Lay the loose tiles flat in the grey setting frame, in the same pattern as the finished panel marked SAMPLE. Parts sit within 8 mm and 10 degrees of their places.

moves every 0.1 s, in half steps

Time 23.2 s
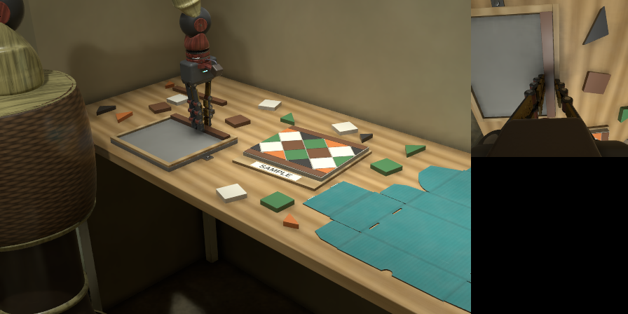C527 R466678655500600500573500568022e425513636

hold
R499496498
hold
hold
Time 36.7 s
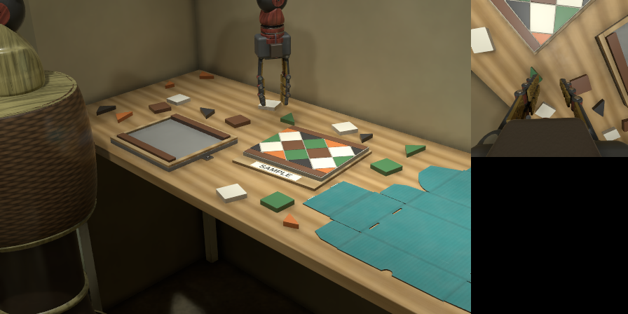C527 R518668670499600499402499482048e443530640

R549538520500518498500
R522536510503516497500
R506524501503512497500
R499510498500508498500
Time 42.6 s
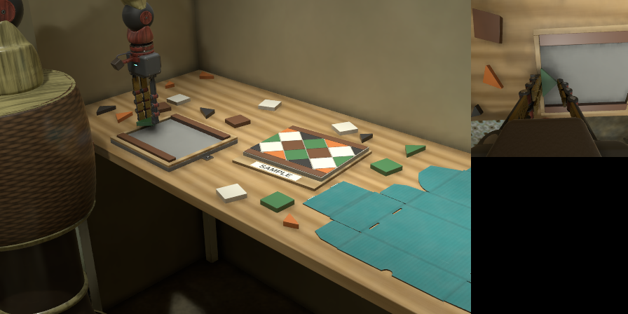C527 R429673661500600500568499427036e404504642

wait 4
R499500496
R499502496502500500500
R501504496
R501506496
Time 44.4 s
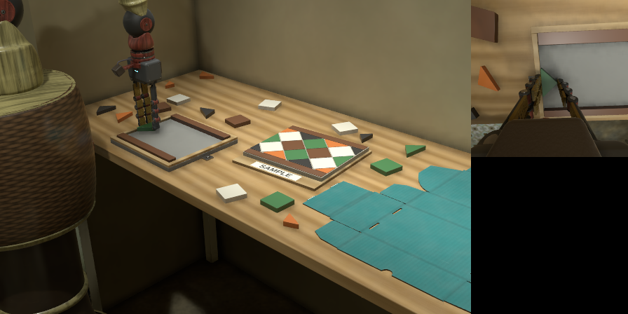C527 R429677661500600500568500427036e406507643

R500498498500500500508
hold
hold
R499496498
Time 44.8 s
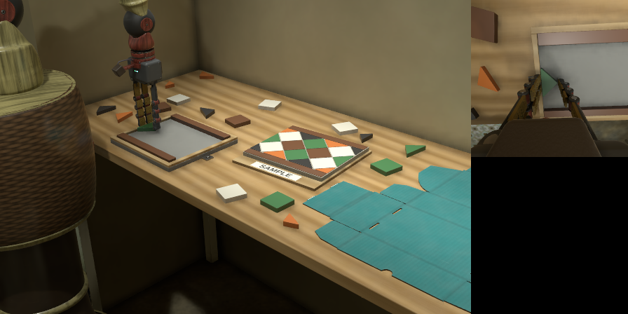C527 R429677661500600500568500427043e407507643

hold
hold
hold
R499490498
R500480500
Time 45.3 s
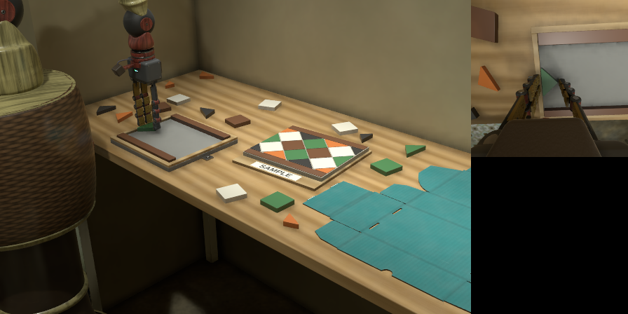C527 R429677661500600500568500427044e406506643

R502466511
R506456526500502500521
R510460550500508500500
R515468574500518500500
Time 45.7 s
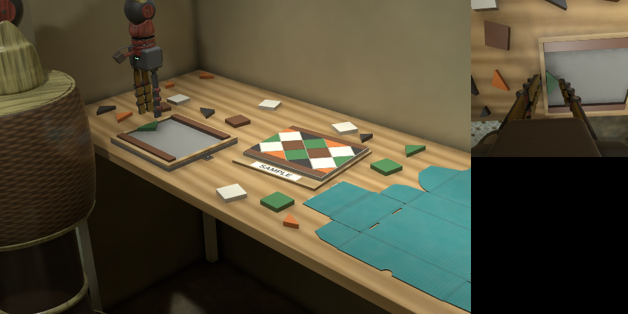C527 R430669667501600500566500425044e401501643

R520478587500536502500
R519486589500552502500
R518492587502562500500
R518494587502564499500
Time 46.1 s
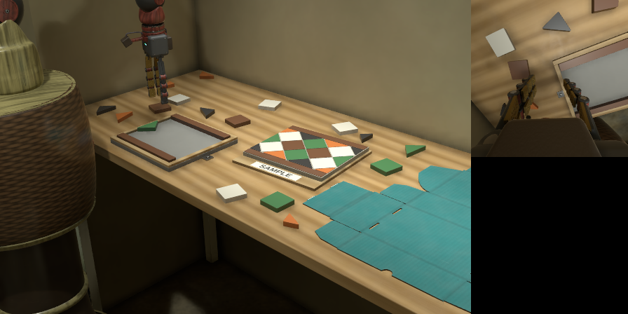C527 R435666687500600499536499407065e401504651

R518496587502564500500
R519500589502566500500
R520506587502566500500
R518510587502564499500
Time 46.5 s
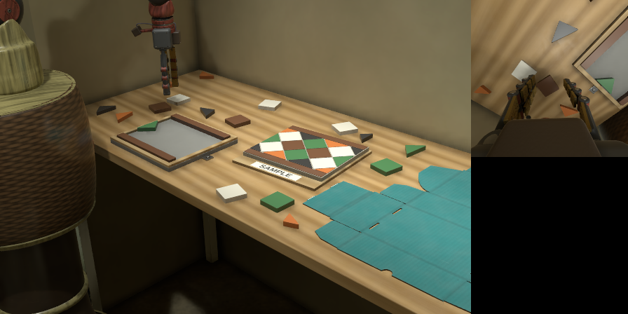C527 R439667707500600499488499401065e402510662

R516518578502564499500
R514526567502564500500
R510532542502562500500
R503532519502558499500
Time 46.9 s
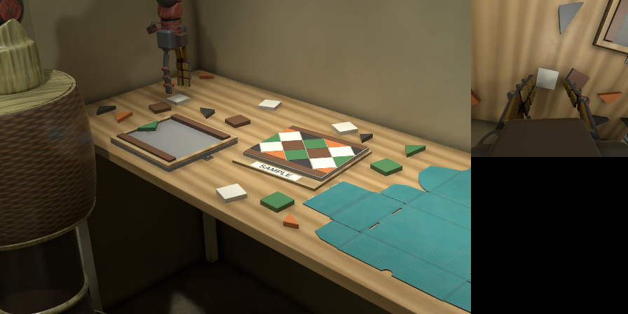C527 R442673722500600499443499418065e405519671

R501520504502540499500
R499508498502522499500
R499502496
R499500496502502500500
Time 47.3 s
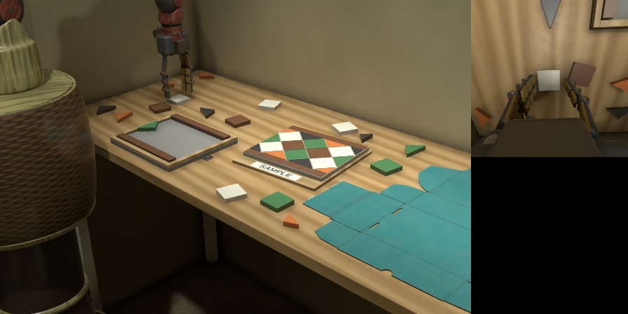C527 R442677723500600500427500431065e406521673

hold
hold
hold
R499496498
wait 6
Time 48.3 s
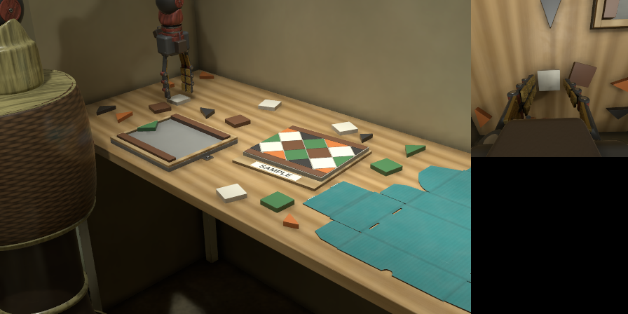C527 R442677723500600500427500431065e406521672

R500502498
R500510498
R500512498
R500510498500500498481
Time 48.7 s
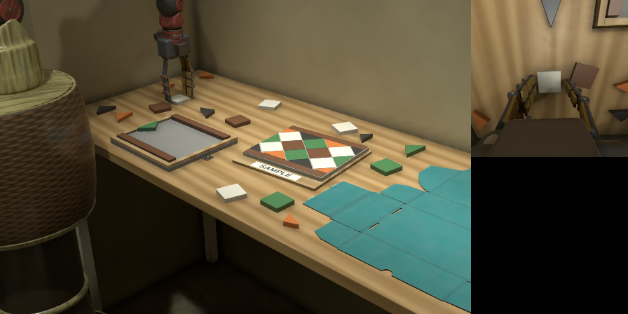C527 R443680723500600500427500431065e407523673

hold
R497500495500500500500
R499498498
hold
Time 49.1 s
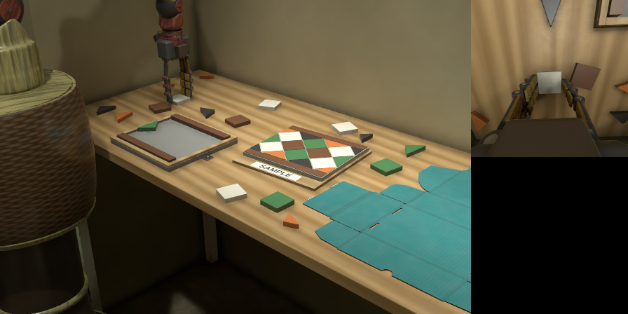C527 R443681723500600500427500431054e407524674

hold
hold
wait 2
R499488498
R499476496500500500490
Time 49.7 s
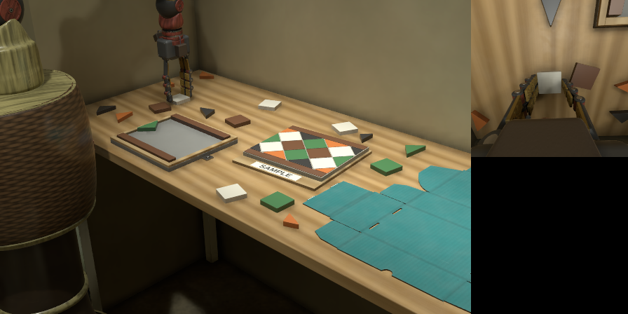C527 R443680723500600500427500431054e407523674

R498456485
R493442469
R486442441500504500500
R478450412500510500500
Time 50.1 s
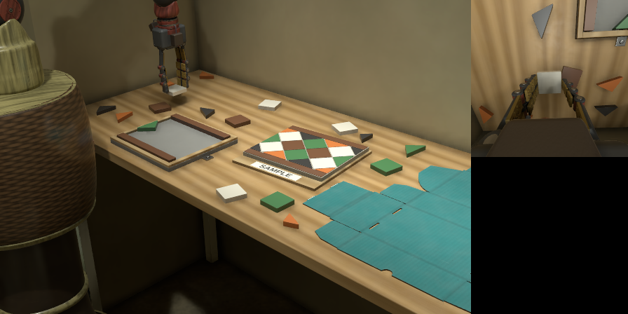C527 R440669714501600501426501433054e403514667

R476464397500520502500
R476476395498528501500
R477490393498530501500
R475494393498532500500
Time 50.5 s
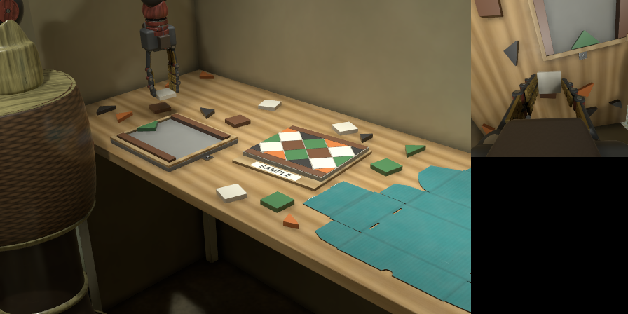C527 R435665691500600501414501449054e400504654

R473496392498532500500
R475498393498532500500
R475502393498534501500
R475506393500534502500
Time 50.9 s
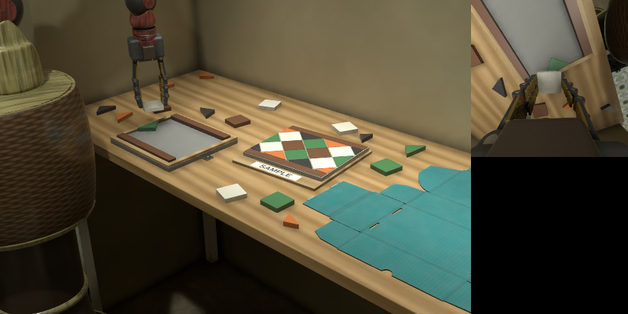C527 R429665668500600501404500472054e399499642

R477510400500532500500
R479516410498532500500
R485524435498532500500
R489528460498528500500
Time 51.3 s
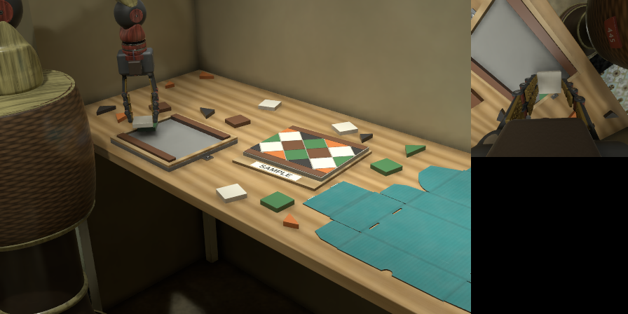C527 R425670651500600501400500496054e401499635

R496522483498520500500
R499512494498512500500
R500504498500504500500
hold
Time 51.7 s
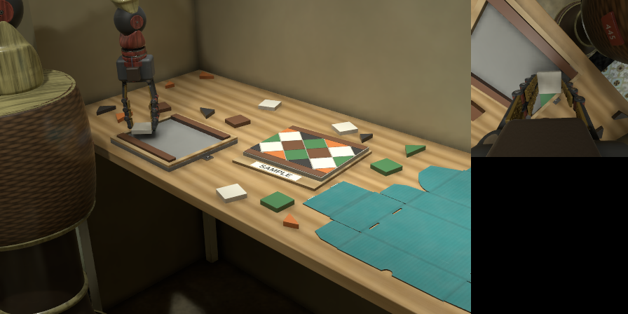C527 R425673650500600500400500504054e403502636

hold
hold
hold
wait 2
R499498498
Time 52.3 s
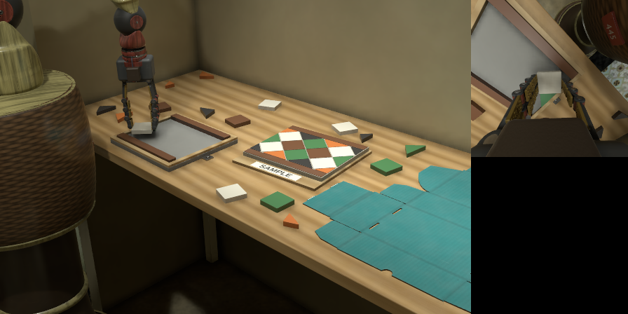C527 R425673650500600500400500503054e403502636

R498500500
R500502500
R500504498
R499506498
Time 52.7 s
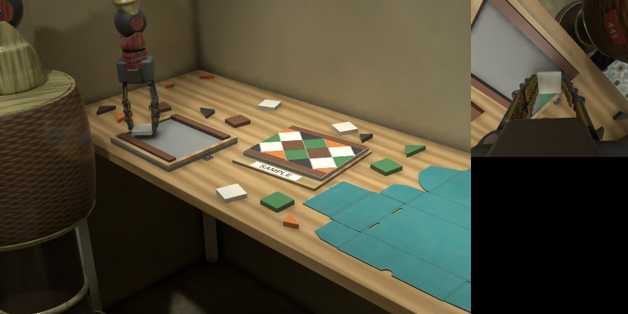C527 R425674651500600500400500503054e404503636

R499506498
R499506498
R499506496
R499506496
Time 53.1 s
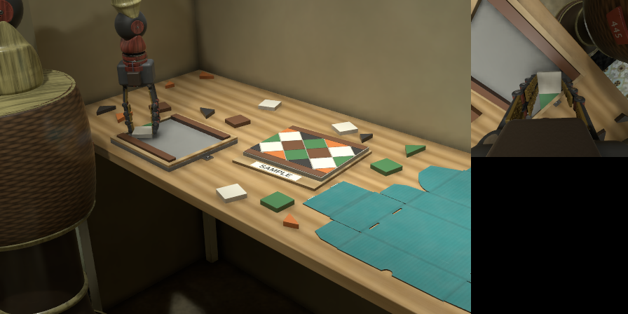C527 R425676650500600500400500503054e406504637

R499506498
hold
hold
hold
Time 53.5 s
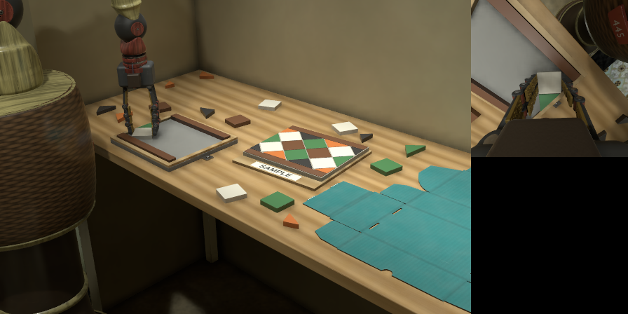C527 R425677651500600500400500503054e406505638

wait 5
R500498498500500500510
R500498498500500500507
hold
hold
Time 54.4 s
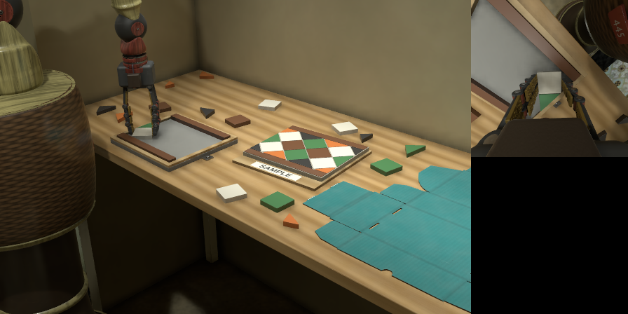C527 R425677651500600500400500503054e406505638

hold
hold
hold
hold
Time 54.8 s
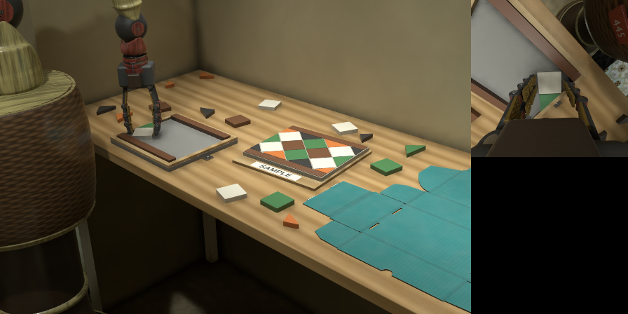C527 R425677651500600500400500503061e407506638

R499488498
R500478498
R509464504
R522456512500500500504
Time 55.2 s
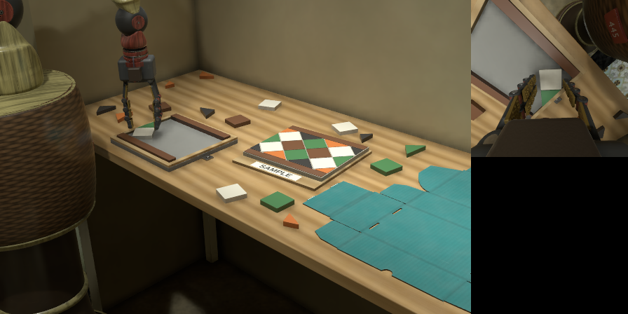C527 R427672652500600500400500503061e404502636

R545458526500492500500
R567466537500480500500
R580476544500460500500
R580484544500444500500
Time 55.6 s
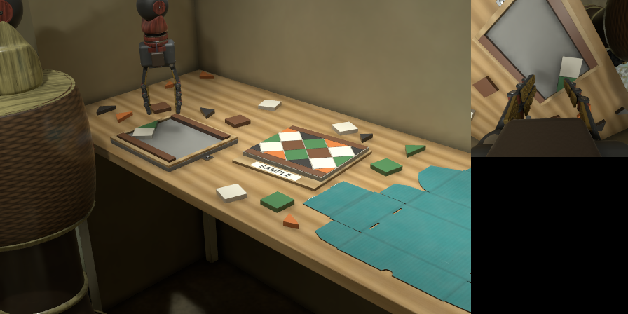C527 R441666660500600500402500481065e405500636

R578488544500436500500
R578490544502432500500
R580492544502430500500
R580494544502432499500
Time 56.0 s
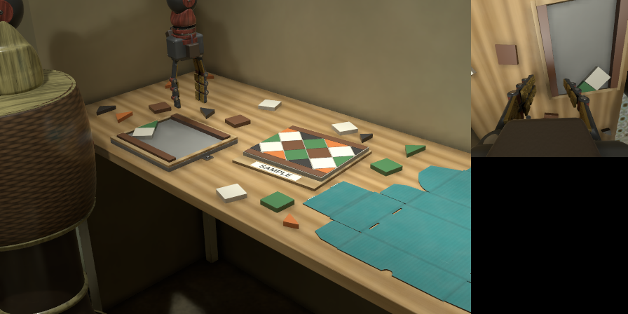C527 R459665670499600500424499436065e412504640

R579496546500432498500
R579498546500430498500
R579496546502430499500
R580496544502432499500
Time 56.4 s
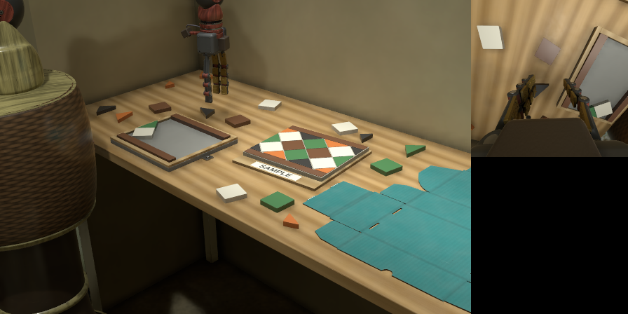C527 R477665681499600500466500406065e421511645

R580496544502432499500
R580498544500432498500
R580500544501432496500
R577502546503430497500
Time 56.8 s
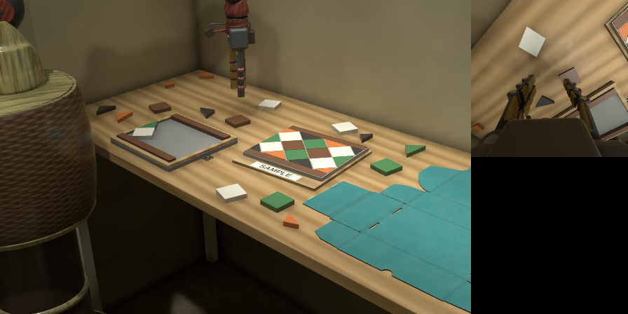C527 R494666691500600500517500401065e429520650

R577508546502430499500
R576514543500432498500
R571524538500432498500
R560530533502432499500
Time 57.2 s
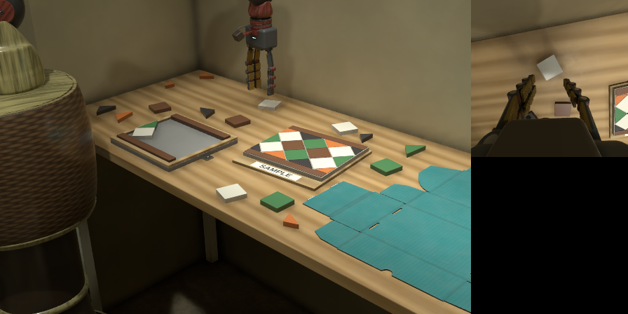C527 R510670700499600499564500423065e438534655

R536534519502434499500
R517532508503438497500
R504522501501456496500
R499510498500476498500
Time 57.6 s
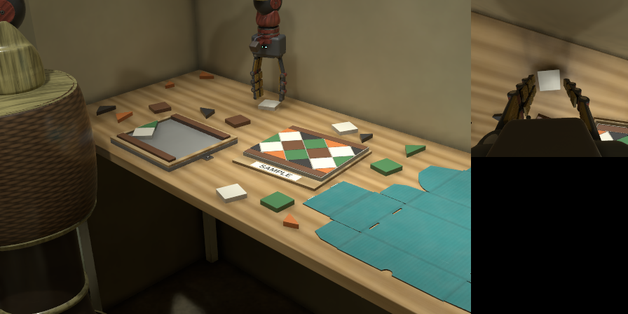C527 R514677703500600500588500453065e442543658

R499502498
hold
R499498498
hold
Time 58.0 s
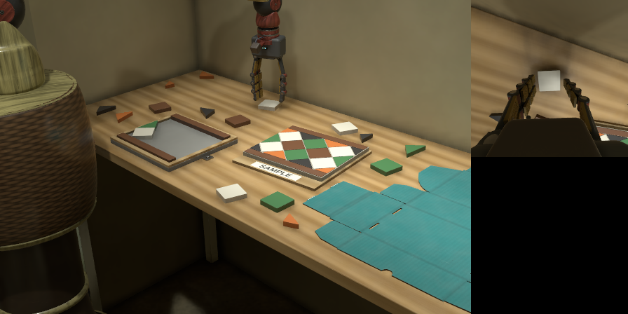C527 R514678703500600500589500455065e442543658

hold
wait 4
R499504496
R499510496500498500500
R499512496
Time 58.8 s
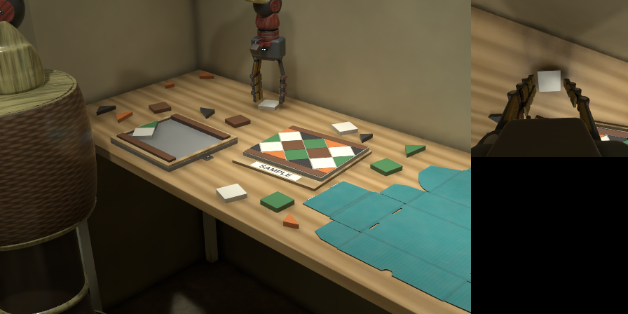C527 R514678702500600500589500455065e442544658

R499508498500500500481
R499504498
R499500498
R499498498
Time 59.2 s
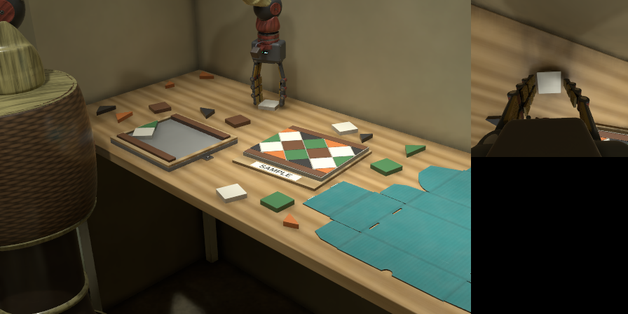C527 R514681702500600500589500455065e443546658

hold
hold
hold
hold
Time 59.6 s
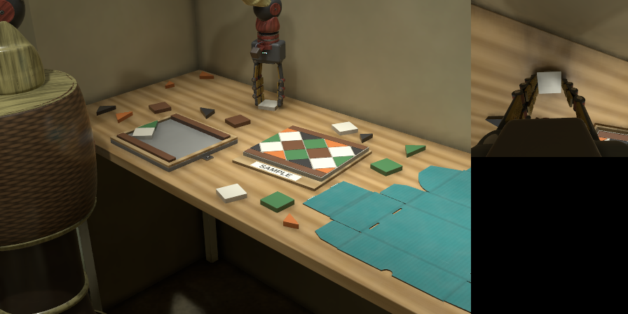C527 R514681702500600500589500455054e443546658

hold
R499488498
R499476498
R491460494
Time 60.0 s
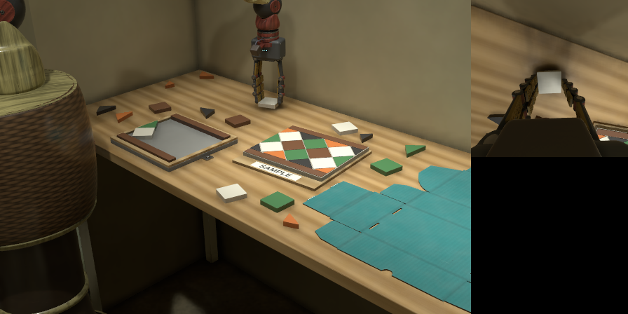C527 R514678702500600500589500455054e442544658

R481448487500498500500
R459442475500492500500
R437446464500482500500
R422460458500464502500
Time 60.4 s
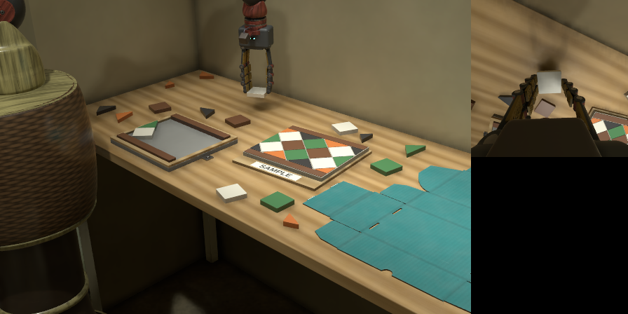C527 R504667697501600500594499465054e436530654

R418472455500448502500
R418484455500440502500
R416490455498438501500
R416492455498438501500
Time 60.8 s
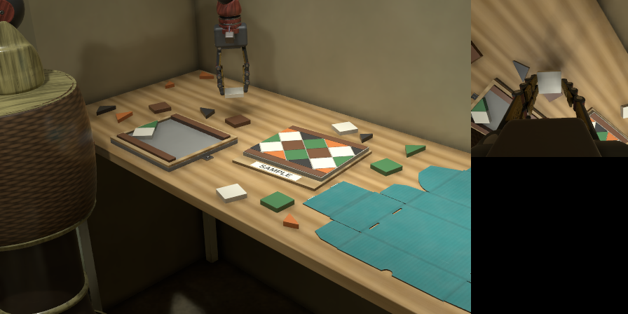C527 R485665688501600500600499509054e426518649

R415496452500438502500
R415496452500438502500
R415498452500438502500
R416498455500438502500
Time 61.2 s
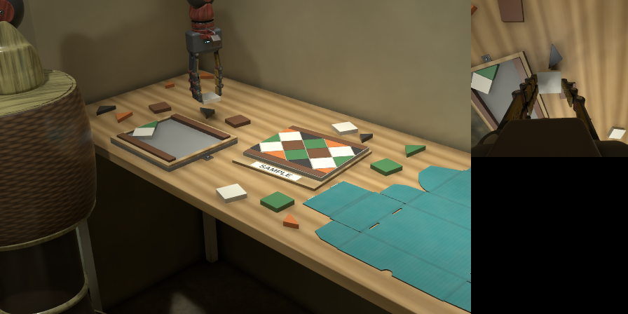C527 R467664678501600500584499554054e417509645

R416500455500436502500
R416504455500436500500
R417508453500438500500
R422512456500438502500
